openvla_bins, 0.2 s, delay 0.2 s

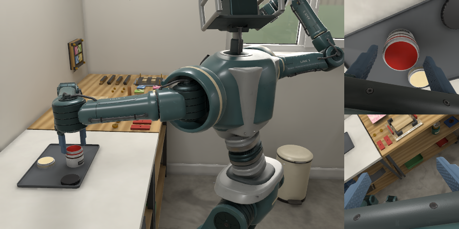R 331 -377 1429, -70 52 49, 41 -27 87, 110. L -360 115 1227, -1 94 35, -59 28 -76, 77. Base. Camera 633, 1 -93 -36

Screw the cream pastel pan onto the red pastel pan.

128 128 128 128 128 128 255 120 126 126 130 49 98 178 128 128 128
